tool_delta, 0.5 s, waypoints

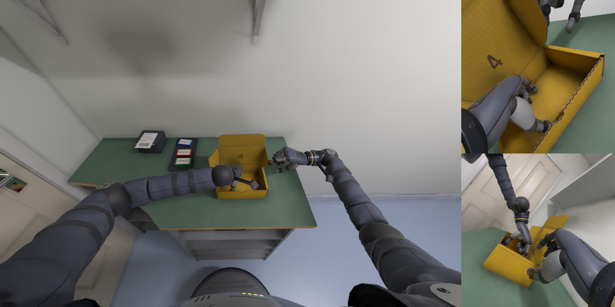R 179 516 400, -76 65 0, -65 -76 0, 31, tips 15 15 124, 16 80 126, 7 43 74, -10 40 66, -21 39 60. L 25 597 374, 1 100 1, -35 1 -94, 48, tips 15 -3 124, 15 -89 125, 6 -43 73, -9 -41 65, -21 -39 58. Base. Head -2 47. Camera 1463, 0 73 68, 100 0 0

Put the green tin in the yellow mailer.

R537473457537482531509t500494500i500506499m500500500r500500500l500500500 L499503484498499500502t500501500i500497500m500500501r500500500l500500501 B500500500
